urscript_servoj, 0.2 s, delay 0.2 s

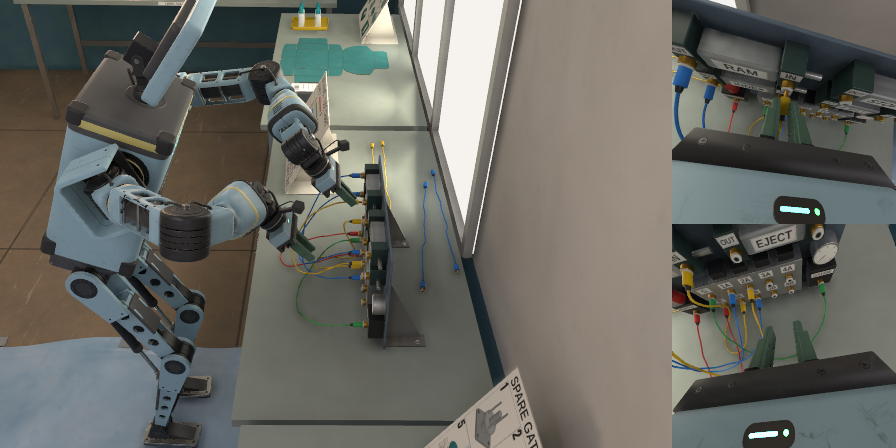R joints 136 51 -124 132 46 -66 95, 500 -225 201, 65 -1 -76, -1 -100 1, 26. L joints 125 -2 -101 77 64 -75 85, 609 -81 264, 64 0 -76, 0 -100 0, 12. Torso joints 442. Base. Camera 539 -1445 1218, 2 80 -61, 100 -1 1
servoj([2.3673, 0.8849, -2.1725, 2.3013, 0.8113, -1.1499, 1.6559]) # right
rq_move(195) # right
servoj([2.1752, -0.0423, -1.7684, 1.3404, 1.1183, -1.3153, 1.4904]) # left
rq_move(227) # left
set_torso([0.442])
set_base([0.000, 0.000, 0.0000])

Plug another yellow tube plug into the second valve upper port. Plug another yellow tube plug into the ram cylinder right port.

servoj([2.3664, 0.8849, -2.1729, 2.2985, 0.8118, -1.1476, 1.6542]) # right
servoj([2.1692, -0.0479, -1.7677, 1.3117, 1.1160, -1.3043, 1.4710]) # left
rq_move(255) # left
set_base([0.000, 0.000, -0.0001])
